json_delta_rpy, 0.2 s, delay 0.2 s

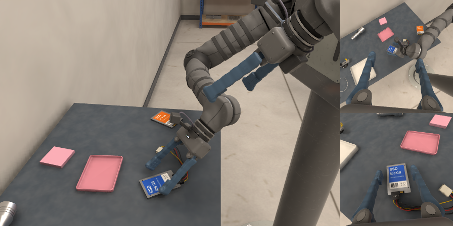R 560 45 34, 74 13 -65, 17 -98 0, 86. L 410 124 332, 44 -44 -78, -85 -49 -21, 124. Camera 657 616 627, -19 -81 -55, -97 24 -2

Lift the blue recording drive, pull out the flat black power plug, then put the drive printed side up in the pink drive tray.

{"right": {"position": {"x": 0.7, "y": -0.2, "z": -0.8}}}
